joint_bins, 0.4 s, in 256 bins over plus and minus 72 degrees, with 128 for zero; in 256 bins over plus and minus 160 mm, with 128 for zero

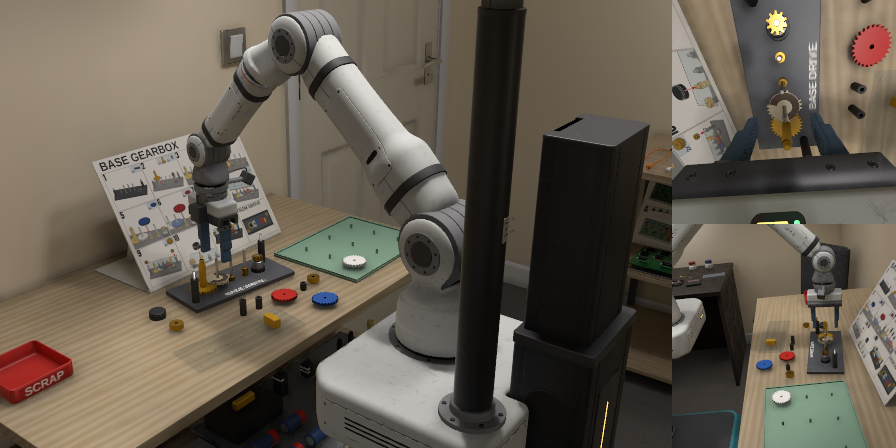R joints 7 44 92 0 45 92, 645 -71 854, 0 0 -100, -99 15 0, 63. Torso joints 480. Base. Camera -466 941 1511, 57 -73 -37, -79 -61 0

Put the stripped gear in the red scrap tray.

128 136 129 128 119 128 145 128 128 128 128
